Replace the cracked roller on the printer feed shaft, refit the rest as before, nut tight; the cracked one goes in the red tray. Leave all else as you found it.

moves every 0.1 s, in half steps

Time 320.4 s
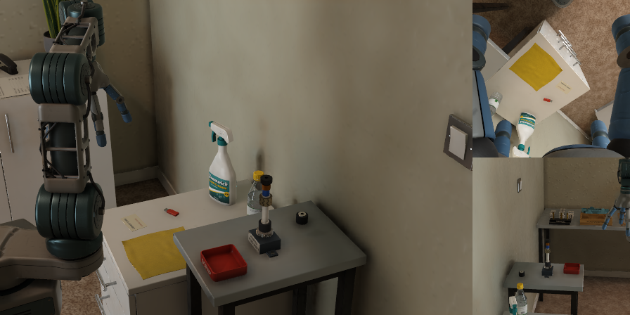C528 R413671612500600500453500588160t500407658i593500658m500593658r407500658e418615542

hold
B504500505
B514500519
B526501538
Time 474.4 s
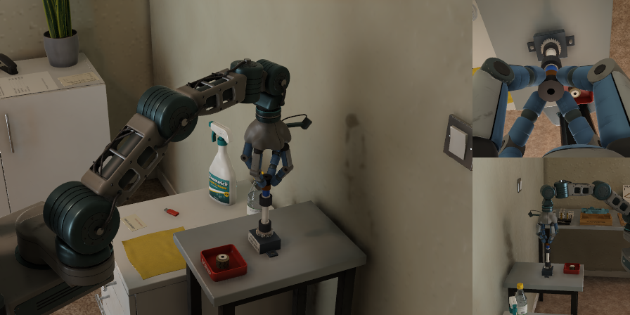C528 R518705610500600500451500413025t500478657i522500657m500521657r478500657e465641561

R500498500500470500500t500495500i505500500m500505500r495500500e500504500
R500498500500438500500t500494500i507500500m500507500r493500500
R500500500500410500500
R500500500500396500500m500504501
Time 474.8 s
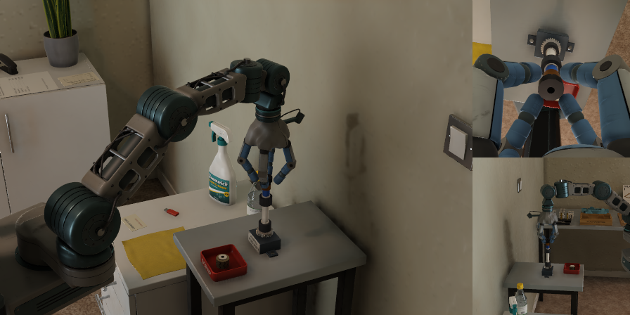C528 R518705610500600500482500402035t500472657i527500657m500526657r473500657e464640561

R500502500500394500500
R500500500500394500500
R500500500500392500500
R500500500500392500500
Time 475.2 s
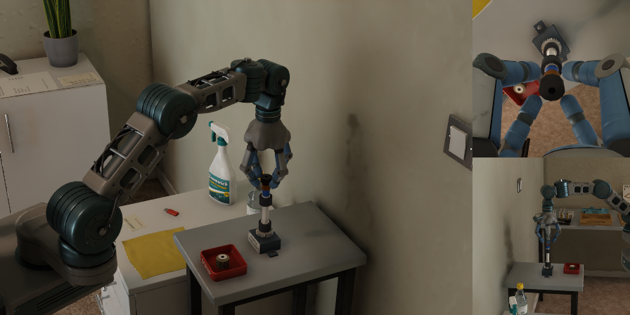C528 R518705610500600500565500424040t500471657i530500658m500529658r471500657e465639561

R500500500500394500500
R500500500500394500500
R500498500500394500500
R500500500500392500500
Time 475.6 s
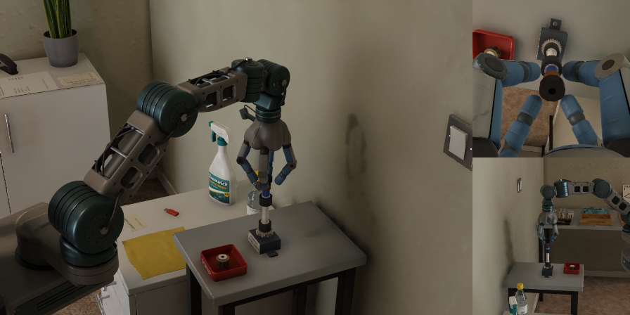C528 R518705610500600500598500482040t500471657i530500658m500529658r471500657e465638561

R500500500500392500500
R500500500498394499500
R500500500498394499500
R499500502500392500500
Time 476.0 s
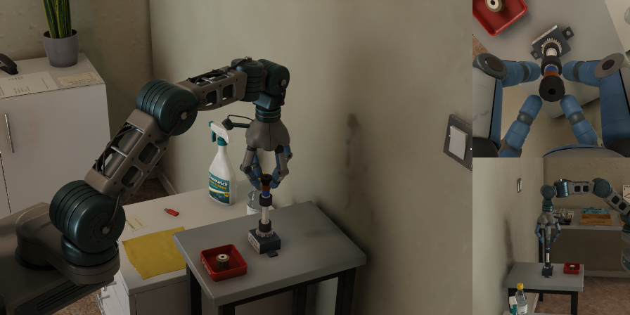C528 R518705610500600500576500565040t500471657i530500658m500529658r471500657e465637561

R500500500500394500500
R500500500500394500500
R499498502500392500500
R500500500500392500500
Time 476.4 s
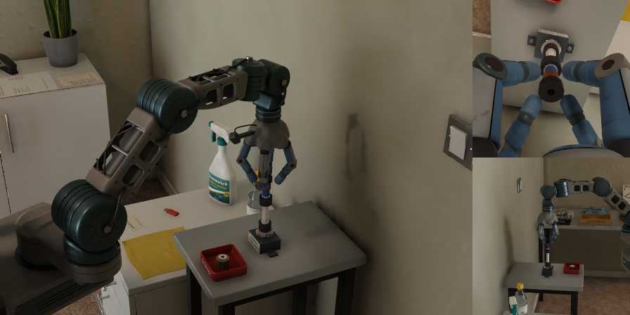C528 R518705610500600500516500599040t500471657i530500658m500529658r471500657e465636561

R500500500498394499500
R500500500498394499500
R499500502500392500500
R500500500500394500500
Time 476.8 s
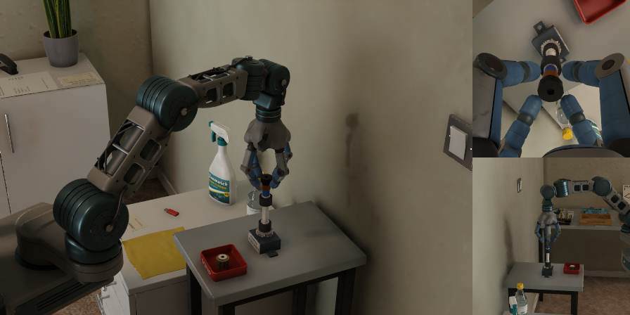C528 R518705610500600500433500575040t500471657i530500658m500529658r471500657e465635562

R500500500500394500500
R500498500500392500500
R500500500500392500500
R500500500500394500500
